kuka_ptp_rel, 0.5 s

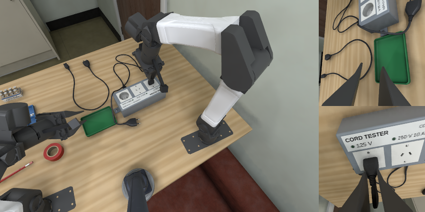R joints 23 -3 113 50 96 15, 338 -189 98, 35 4 -93, -13 99 0, 17. L joints 28 -40 156 15 75 103, 263 95 114, 53 -57 -63, -70 13 -70, 30. Camera -97 -28 631, 48 -22 -85, -41 -91 0

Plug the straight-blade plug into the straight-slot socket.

R: PTP_REL {A1 0.43, A2 -0.03, A3 -0.05, A4 1.10, A5 0.00, A6 0.00}
R: GRIP(44.3)
